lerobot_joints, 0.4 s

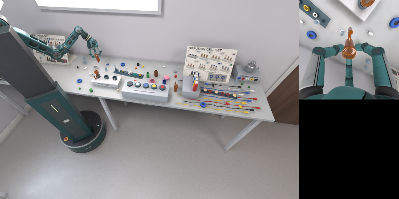R joints 81 28 93 -26 -90 -144, 113 -489 203, 0 -1 -100, 56 83 0, 33, tips 0 -24 151, 22 13 152, -21 12 151. Torso joints 837. Base. Camera -1160 -436 986, 56 -25 -79, -45 -89 -3
{"j1.pos": 80.5, "j2.pos": 28.2, "j3.pos": 93.2, "j4.pos": -26.1, "j5.pos": -89.6, "j6.pos": -143.8, "grip.pos": 22, "thumb_x.pos": 0.0, "thumb_y.pos": -23.9, "thumb_z.pos": 151.2, "index_x.pos": 22.0, "index_y.pos": 12.7, "index_z.pos": 151.6, "middle_x.pos": -21.4, "middle_y.pos": 12.3, "middle_z.pos": 151.5, "t1.pos": 836.6, "forward.pos": 0.0, "left.pos": 0.0, "turn_left.pos": 0.0}

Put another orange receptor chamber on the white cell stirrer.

{"j1.pos": 90.8, "j2.pos": 31.0, "j3.pos": 90.4, "j4.pos": -30.6, "j5.pos": -93.0, "j6.pos": -137.8, "grip.pos": 12, "thumb_x.pos": 0.0, "thumb_y.pos": -7.9, "thumb_z.pos": 144.2, "index_x.pos": -0.7, "index_y.pos": -0.1, "index_z.pos": 139.0, "middle_x.pos": 1.8, "middle_y.pos": -1.2, "middle_z.pos": 138.2, "t1.pos": 836.6, "forward.pos": 0.0, "left.pos": 0.0, "turn_left.pos": 0.0}
